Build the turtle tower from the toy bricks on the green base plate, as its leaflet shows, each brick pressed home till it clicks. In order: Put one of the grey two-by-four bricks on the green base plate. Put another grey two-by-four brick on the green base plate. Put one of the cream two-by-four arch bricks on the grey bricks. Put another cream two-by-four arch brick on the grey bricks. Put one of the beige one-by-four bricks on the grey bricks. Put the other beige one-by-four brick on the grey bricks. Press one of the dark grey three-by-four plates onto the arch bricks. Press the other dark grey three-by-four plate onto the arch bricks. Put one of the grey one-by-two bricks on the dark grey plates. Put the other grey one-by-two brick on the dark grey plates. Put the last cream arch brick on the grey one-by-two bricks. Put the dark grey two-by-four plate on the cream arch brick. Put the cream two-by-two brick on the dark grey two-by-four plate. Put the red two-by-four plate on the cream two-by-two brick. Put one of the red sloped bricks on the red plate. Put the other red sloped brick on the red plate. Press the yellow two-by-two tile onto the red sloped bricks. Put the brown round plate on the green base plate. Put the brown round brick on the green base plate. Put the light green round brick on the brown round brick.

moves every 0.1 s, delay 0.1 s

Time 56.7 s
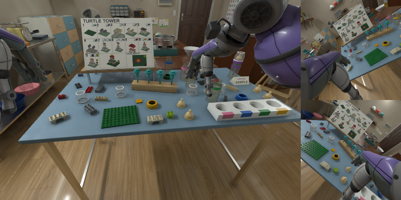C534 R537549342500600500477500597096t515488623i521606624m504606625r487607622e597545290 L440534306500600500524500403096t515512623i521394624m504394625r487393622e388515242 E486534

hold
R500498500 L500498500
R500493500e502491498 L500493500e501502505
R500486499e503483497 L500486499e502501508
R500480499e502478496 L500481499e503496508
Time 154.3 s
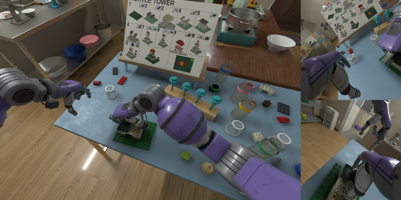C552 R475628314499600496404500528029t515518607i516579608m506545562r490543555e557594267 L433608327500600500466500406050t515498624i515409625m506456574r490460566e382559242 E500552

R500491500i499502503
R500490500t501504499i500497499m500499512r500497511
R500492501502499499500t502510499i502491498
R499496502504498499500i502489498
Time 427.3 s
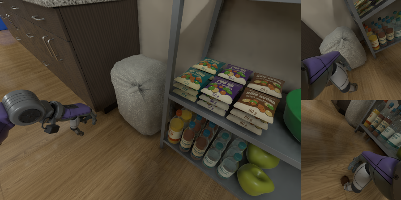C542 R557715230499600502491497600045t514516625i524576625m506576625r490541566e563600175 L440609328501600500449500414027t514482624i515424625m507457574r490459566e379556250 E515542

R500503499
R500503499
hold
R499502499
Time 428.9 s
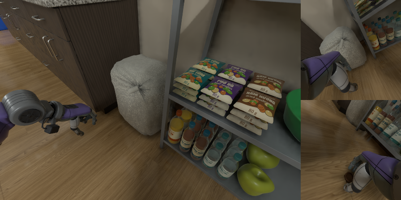C542 R557720230499600502491498600046t514516625i524576625m506577625r490541566e562603181 L440609328501600500449500414027t514482624i515424625m507457574r490459566e380556250 E515542

R500504499
hold
hold
R499499499
R499493499501501500500
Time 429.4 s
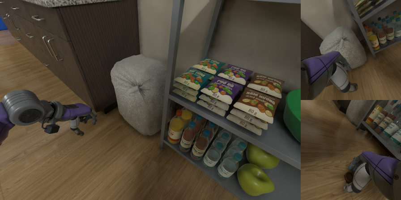C542 R557720229499600501491499600045t515517624i524576625m506577625r490541566e562603181 L440609328501600500449500414027t514482624i515424625m507457574r490459566e380556250 E515542

R499487501501507499500
R500484500500512499500
R500489499500510499500
hold
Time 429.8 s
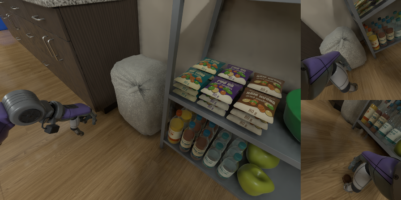C542 R557715229500600501503499600045t515517625i524576625m506577625r490541566e557601172 L440609328501600500449500414027t514482624i515424625m507457574r490459566e380556250 E515542

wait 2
Ri500501500
Rt500497500i499505501m500496498
Rt500488501i497514502m499480487
Rt500478500i495519501m499472471
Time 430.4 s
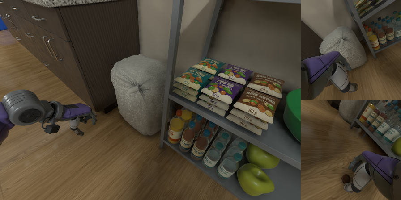C542 R556715229501600502504498600046t515516625i524579626m506574624r490541566e556601172 L440609328501600500449500414027t514482624i515424625m507457574r490459566e380556250 E515542

Rt500478499i494522498m500473458
Rt500481498i494516497m501486464
Rm501495478
hold
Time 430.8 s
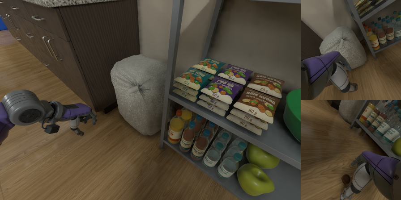C542 R556715230501600502504498600070t515490623i516605624m506544578r490541566e556601172 L440609328501600500449500414027t514482624i515424625m507457574r490459566e380556250 E515542

Rm500500497
hold
hold
hold
Re508499502
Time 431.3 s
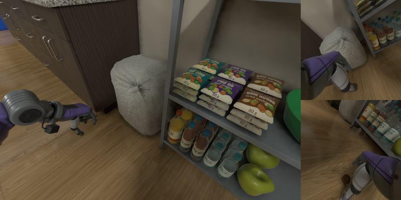C542 R556715230501600502504498600072t515488623i516604624m506544575r490541566e556601172 L440609328501600500449500414027t514482624i515424625m507457574r490459566e380556250 E515542

hold
R501500500
Re509499502
hold
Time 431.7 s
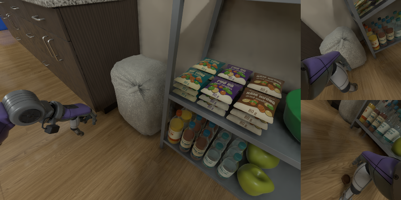C542 R556715230501600502504498600072t515488623i516604624m506544575r490541566e559601173 L440609328501600500449500414027t514482624i515424625m507457574r490459566e380556250 E515542

Re514499504
hold
Re515498506
R499500500500500501500e517498508
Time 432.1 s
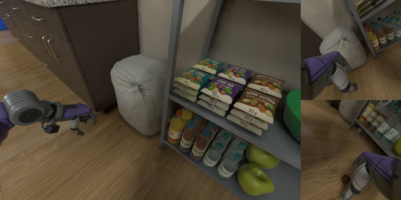C542 R556715230501600502504498600072t515488623i516604624m506544575r490541566e564600174 L440609328501600500449500414027t514482624i515424625m507457574r490459566e380556250 E515542

Rt500508502i499498501e517498509
R501501500499504501500t500513502i499492501
R501502500498509501500t500515500i500488501e491502497
R499503499498512501500t500513495i500487497
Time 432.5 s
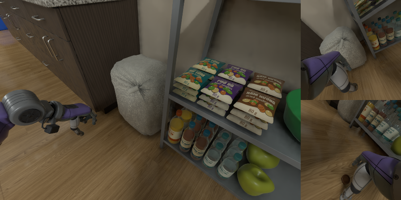C542 R557715230500600501510499600056t515499625i515596626m506544575r490541566e566600176 L440609328501600500449500414027t514482624i515424625m507457574r490459566e379556250 E515542

R500502500499513500500t500510490i500489491
R501502499500513500500t501512484i500488485
R501502500500512500500t501510486i501489485
R500502500500512500500t499503497i500498499
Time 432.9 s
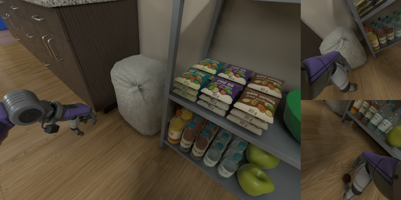C542 R557716230499600500527500596032t516515610i515579611m506544575r490541566e559601174 L440609328501600500449500414027t514482624i515424625m507457574r490459566e379556250 E515542

R499503500500512499500t499504498i500497500m500500498r500500498
R500503500500512499500t500502498i501498497m500499500r500499500
R500502500500512500500t500501498i500499497e490502503
R500502499500512500500t500502499i500499499m500500498r500500499
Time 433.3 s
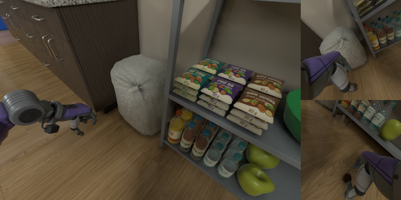C542 R557717229499600500546500589028t516517607i516577609m506543574r490540566e554603175 L440609328501600500449500414027t514482624i515424625m507457574r490459566e380556250 E515542

R500502500500512500500t500501499i500499499m500501500r500500501
R500502501500508500500t501502499i500500499
R501502500t501500499i500502498m500500502r500500501
R501503500i500500499
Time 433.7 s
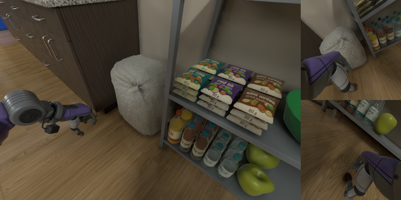C542 R557718230499600500554500584027t516519607i516577609m506544574r490540566e551603176 L440609328501600500449500414027t514482624i515424625m507457574r490459566e380556250 E515542

hold
R500502501
R500502500i500499500
R500502500
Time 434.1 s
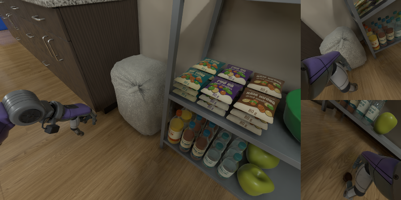C542 R557719230499600500554500584027t516518606i516576608m506544575r490540566e551604177 L440609328501600500449500414027t514482624i515424625m507457574r490459566e380556250 E515542

R500503500
R500505500
R500508500
R500508500
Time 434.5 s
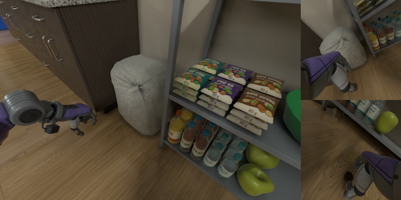C542 R557721229499600500554500584027t516518606i516576608m506544575r490540566e551605180 L440609328501600500449500414027t514482624i515424625m507457574r490459566e380556250 E515542

R500508500
R500506500
R500505500
R500504500
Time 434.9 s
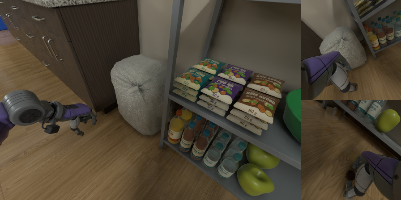C542 R557724230499600500554500584027t516518606i516576608m506544575r490540566e551606185 L440609328501600500449500414027t514482624i515424625m507457574r490459566e380556250 E515542

R500504500
R500503500
R501502501
R500501500
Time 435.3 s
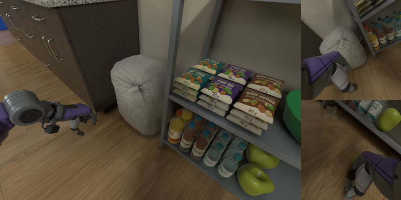C542 R557725230499600500554500584026t516518606i516575607m506544575r490540566e551606187 L440609328501600500449500414027t514482624i515424625m507457574r490459566e380556250 E515542

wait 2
R499501499
Rt500503500i500498500
Rt500505500i500495500
hold
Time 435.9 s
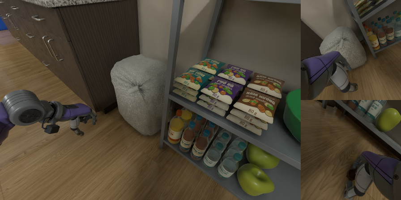C542 R557725230499600501554500584025t516519606i516575607m506544575r490540566e551607187 L440609328501600500449500414027t514482624i515424625m507457574r490459566e380556250 E515542

Ri501495500
R500501499i500495501
hold
Rt500496500i501495501
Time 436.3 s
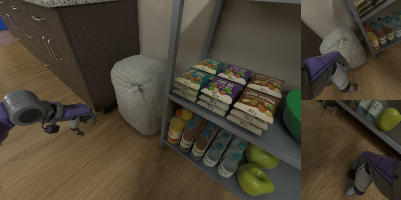C542 R557725230499600501554500584019t516523606i517570607m506544575r490540566e551607187 L440609328501600500449500414027t514482624i515424625m507457574r490459566e380556250 E515542

Ri501495500
hold
Ri500495500
Ri500495500
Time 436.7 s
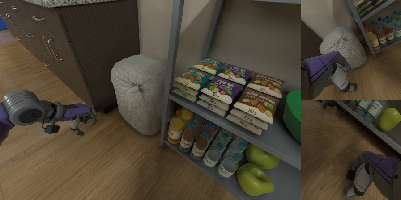C542 R557725230499600500554500584020t516520606i518566607m506544575r490540566e551607187 L440609328501600500449500414027t514482624i515424625m507457574r490459566e380556250 E515542

hold
Ri500500501
Rt500503499i500498499m500500499
Rt501506499i501496498m500500497r500500497
Rt500508498i501494497
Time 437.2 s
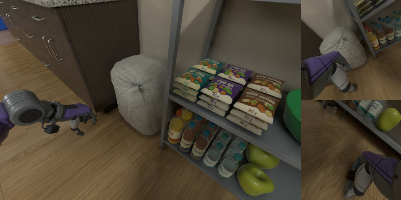C542 R557725229499600500554500584018t516521606i518564607m506544573r490540565e551607187 L440609328501600500449500414027t514482624i515424625m507457574r490459566e380556250 E515542

Rt500506499m500500497r500500497
Rt500505499i501492498m500500497r500500497
Rm500500497
Rm500500497r500500497
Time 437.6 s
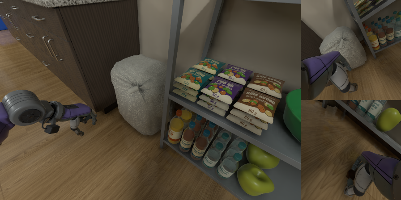C542 R557725229499600500554500584015t517524607i517565608m506544569r490540561e551606187 L440609328501600500449500414027t514482624i515424625m507457574r490459566e380556250 E515542

Rm500500497r500501497
hold
R501500501m500500497r500501497
R501498501
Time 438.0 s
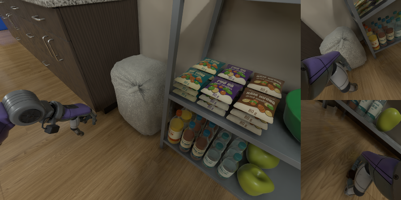C542 R557725229499600500554500584015t517524607i517565608m506544566r490541558e551606187 L440609328501600500449500414027t514482624i515424625m507457574r490459566e380556250 E515542

R500496501m500500497r500501498
R500493500
R500492500
R501491500i502490496m500501499r500501499
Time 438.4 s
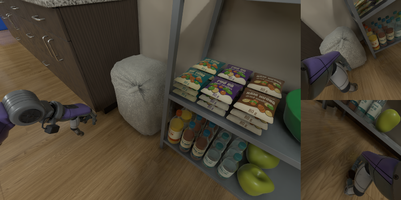C542 R557722229499600500554500584015t517524607i517565609m506544563r490542556e551605182 L440609328501600500449500414027t514482624i515424625m507457574r490459566e380556250 E515542

R500490501
R500490500
R500493500
hold
